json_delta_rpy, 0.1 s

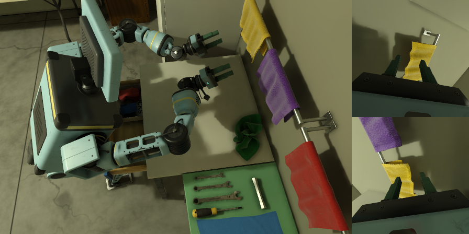R 745 -80 359, 89 -16 43, 42 -8 -90, 50. L 778 112 364, 88 -20 43, -42 9 90, 50. Base. Camera 306 -620 1212, 14 42 -90, 94 -34 -1

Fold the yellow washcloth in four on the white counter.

{"right": {"position": {"x": 3.7, "y": -0.6, "z": 2.9}, "rotation": {"roll": -0.1, "pitch": -0.9, "yaw": 0.0}}, "left": {"position": {"x": 5.0, "y": -0.3, "z": 3.5}, "rotation": {"roll": -0.4, "pitch": -0.9, "yaw": 0.0}}}
